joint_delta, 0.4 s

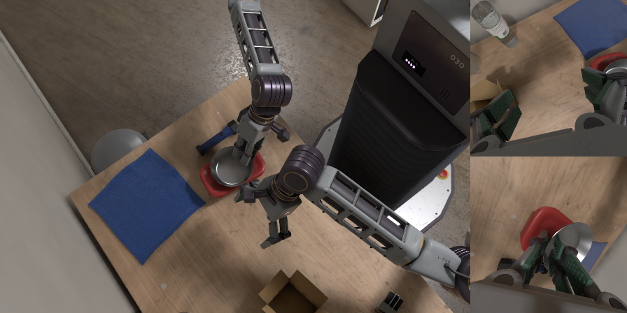R joints 61 54 -65 126 -125 86 -34, 535 -162 92, 43 6 -90, 89 16 43, 14. L joints 73 25 -67 102 -128 94 58, 627 12 162, 47 -6 -88, -13 -99 0, 112. Torso joints 343. Camera 755 225 1234, -16 -32 -93, -80 59 -7

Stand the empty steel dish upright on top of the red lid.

R510505511512517515503507 L500500500500500500500500
